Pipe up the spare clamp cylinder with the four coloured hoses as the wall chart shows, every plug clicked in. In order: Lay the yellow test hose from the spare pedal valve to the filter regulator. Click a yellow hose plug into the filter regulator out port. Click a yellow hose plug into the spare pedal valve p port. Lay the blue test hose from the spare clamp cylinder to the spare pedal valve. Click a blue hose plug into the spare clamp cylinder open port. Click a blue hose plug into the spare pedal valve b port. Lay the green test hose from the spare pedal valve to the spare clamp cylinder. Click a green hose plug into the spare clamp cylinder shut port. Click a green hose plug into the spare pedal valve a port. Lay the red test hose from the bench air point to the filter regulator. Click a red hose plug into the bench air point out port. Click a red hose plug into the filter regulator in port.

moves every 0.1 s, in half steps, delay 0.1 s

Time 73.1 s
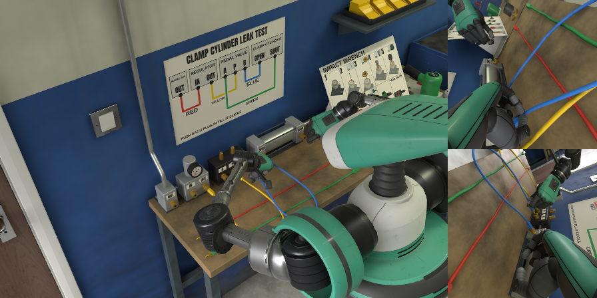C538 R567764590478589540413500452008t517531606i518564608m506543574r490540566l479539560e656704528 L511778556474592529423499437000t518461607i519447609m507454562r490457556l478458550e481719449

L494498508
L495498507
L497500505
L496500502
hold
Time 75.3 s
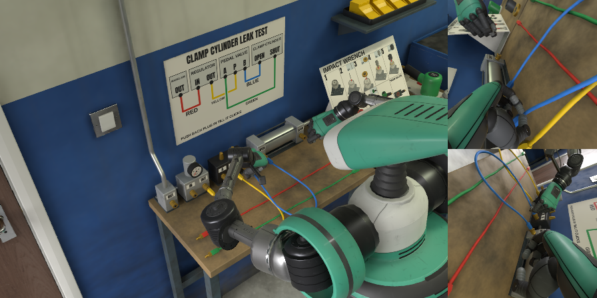C538 R568764589478589541412500452008t517531606i518564608m506543574r490540566l479539560e656704528 L507778561475592529422499437000t518461607i519447608m507454562r490457556l478458550e485719453

L471500523
L497504505500500500500
hold
hold
hold
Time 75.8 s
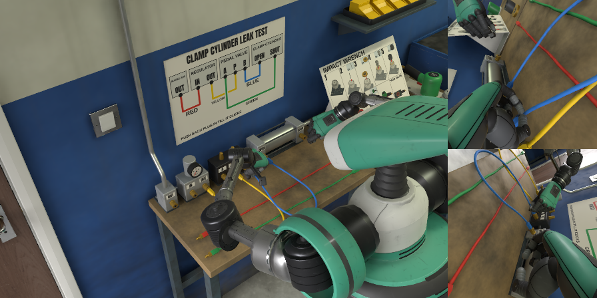C538 R568764589478589541412500452008t517531606i518564608m506543574r490540566l479539560e656704528 L508778561475592530422499438000t518461607i519447608m507454562r490457556l478458550e485719452

hold
hold
L499502502
L505502496
L509502494
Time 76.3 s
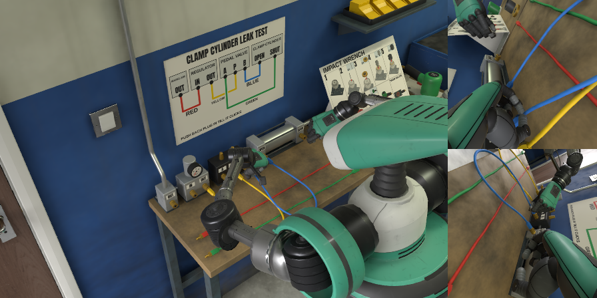C538 R568764589478589541412500452008t517531606i518564608m506543574r490540566l479539560e656704528 L508778560475592530422499438000t518461607i519447608m507454562r490457556l478458550e485719452

L513502492
L511502491
hold
Li506524479
hold
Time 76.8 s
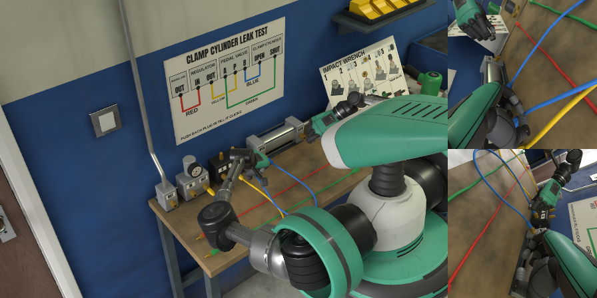C538 R567765590478589540412500452008t517531606i518564608m506543574r490540566l479539560e656704528 L509778559475592530422499437000t518461607i519447609m507454562r490457556l478458550e483719451

hold
R506498495500506500500 L507502497t504476482i506521482m500501501r500500501l500501501
R511498491500514500500 L506502499t502488491i503510491m500500502r500500503l501502503
R518498486500520500500 L504500501t500503498i500495497m500503507r500501505l501502506
R520498485500524500500 L504500501t500508501i499490499m500501510r500502505
R522498484500526500500 L506496499t500509501i499490499r500501504
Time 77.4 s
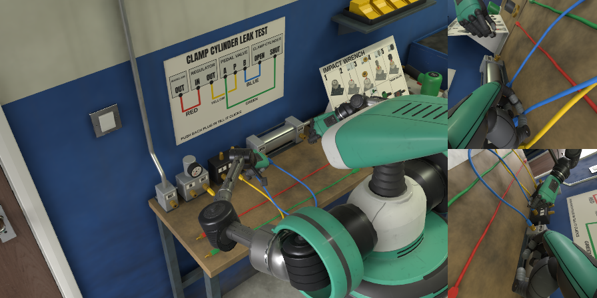C538 R570764588482589543408500461008t517531606i518564608m506543574r490540566l479539560e659702526 L509778560475592529422499437000t517463606i519444607m507457567r490458560l479460555e484719452

R522496484500528500500 L505492496t501507500i499493501l500500502
R523498482500528500500 L502486497i500498500m500500502r500500502
R523500482500528500500 L502478497t500500499r500500502l500500502
R522500484500528500500 L502464497i500501500
R522500484500528500500 L500452493500498500500t500498500r500500502
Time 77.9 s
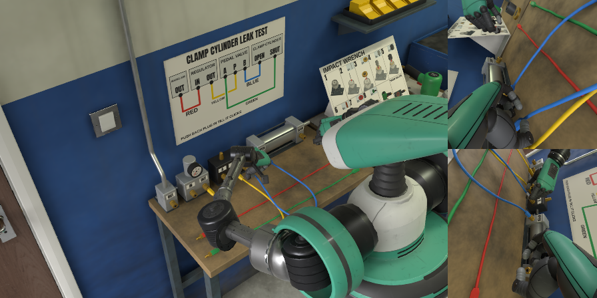C538 R576764584494589546401501485008t517531606i518564608m506543574r490540566l479539560e667699521 L510775559475592529422499437009t518471606i518436607m507456574r490458564l479460558e483718451

R523500482500530500500 L490454476500488500500r500501501l500501501e466474478
R521500481500530500500 L480466456500474500500
R520500482500528500500 L473476439500466503500r500501501
R520500482500528500500 L470478429500462503500
R522500484500528500500 L468482428500460503500
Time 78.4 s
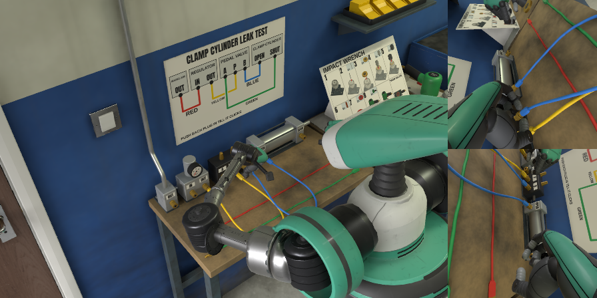C538 R582764580505589546401501510008t517531606i518563608m506543574r490540566l479539560e672697516 L506766550469592525434498425007t518469606i518437607m507457574r490460566l478461559e474713444

R523502485500530500500 L468486428500458503500
R523502485500530500500 L468490428499458502500
R522504484500530500500 L468494428499458502500
R520502485500528500500 L465496428499460502500
R520504485500528500500 L465498428499460504500e481498457
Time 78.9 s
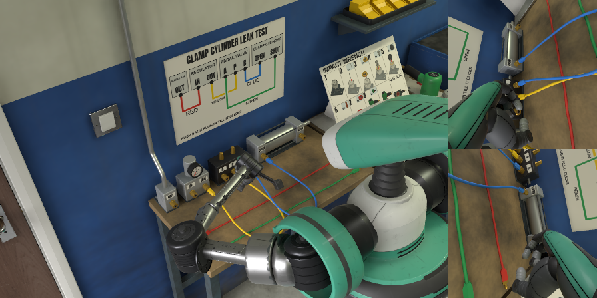C538 R588765576517588544406500535008t517531606i518563608m506543574r490540566l479539560e675695513 L497763531461591513465498406007t518469606i518437607m507457574r490460566l478461560e466714430

R523504485500528500500 L465498428499460504500
R523506485498530499500 L468500428499458504500
R523508485498530499500 L468502428498458503500
R520508485500528500500 L468506428498458503500
R520510485500528500500 L465508428499460502500
